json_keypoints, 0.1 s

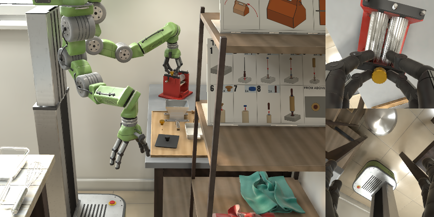R 315 -493 87, 0 0 -100, -76 -65 0, 126, tips 18 -74 147, 18 74 147, -18 74 147, -18 -74 147. L 503 373 169, 5 12 -99, 94 -35 1, 16, tips 18 16 147, 18 -16 146, -18 -18 147, -18 18 147. Base. Camera 429 -1801 869, 1 92 -40, 100 0 2
{"right": {"points": [314.7, -492.6, 206.8, 370.7, -445.6, 86.9, 259.5, -540.4, 86.8], "thumb": [18.4, -73.9, 146.7], "index": [18.4, 73.7, 146.7], "middle": [-18.4, 73.7, 146.7], "ring": [-18.4, -73.7, 146.7]}, "left": {"points": [496.7, 358.5, 287.8, 519.9, 367.0, 169.0, 486.0, 379.7, 168.8], "thumb": [18.4, 16.2, 146.6], "index": [18.4, -16.0, 146.5], "middle": [-18.4, -18.4, 147.1], "ring": [-18.4, 18.0, 147.2]}, "base": [0.0, 0.0, 0.000]}

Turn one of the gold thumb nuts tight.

{"right": {"points": [314.9, -492.4, 207.0, 370.8, -445.3, 87.0, 259.7, -540.1, 86.9], "index": [18.4, 73.6, 146.7], "middle": [-18.4, 73.6, 146.7]}, "left": {"points": [496.3, 359.1, 288.1, 520.3, 367.6, 169.4, 485.2, 380.6, 169.1], "thumb": [18.4, 17.2, 146.6], "index": [18.4, -16.6, 146.3], "middle": [-18.4, -1.8, 141.2], "ring": [-18.4, 2.8, 141.2]}, "base": [-0.2, -0.2, 0.000]}
